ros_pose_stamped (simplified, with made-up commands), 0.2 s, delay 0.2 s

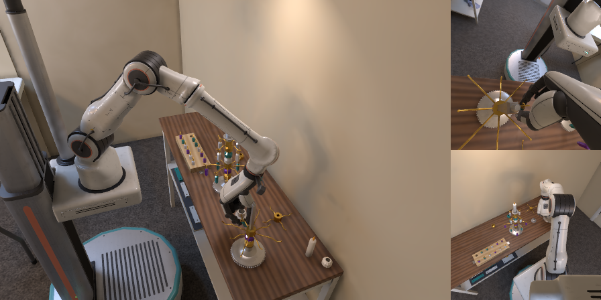R 507 -323 103, 27 -19 -94, -82 47 -33, 0, tips 28 51 176, 30 82 177, 8 57 91, -14 54 84, -30 54 77. Base. Camera 170 -952 945, 30 74 -60, 93 -36 3
pose: {position: {x: 0.5072, y: -0.3225, z: 0.1027}, orientation: {x: -0.492, y: 0.854, z: -0.153, w: 0.072}}
gripper: {position: 0.0000}
thumb: {thumb_x: 0.0284, thumb_y: 0.0505, thumb_z: 0.1763}
index: {index_x: 0.0302, index_y: 0.0823, index_z: 0.1771}
middle: {middle_x: 0.0080, middle_y: 0.0571, middle_z: 0.0909}
ring: {ring_x: -0.0139, ring_y: 0.0537, ring_z: 0.0839}
little: {little_x: -0.0301, little_y: 0.0538, little_z: 0.0771}
base: {forward: 0.0000, left: 0.0000, turn_left: 0.000}

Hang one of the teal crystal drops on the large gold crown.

pose: {position: {x: 0.5074, y: -0.3225, z: 0.1027}, orientation: {x: -0.492, y: 0.854, z: -0.153, w: 0.072}}
gripper: {position: 0.0164}
thumb: {thumb_x: 0.0326, thumb_y: 0.0345, thumb_z: 0.1784}
index: {index_x: 0.0276, index_y: 0.0918, index_z: 0.1770}
middle: {middle_x: 0.0072, middle_y: 0.0568, middle_z: 0.0912}
ring: {ring_x: -0.0142, ring_y: 0.0537, ring_z: 0.0832}
little: {little_x: -0.0294, little_y: 0.0541, little_z: 0.0778}
base: {forward: -0.0001, left: 0.0000, turn_left: 0.000}
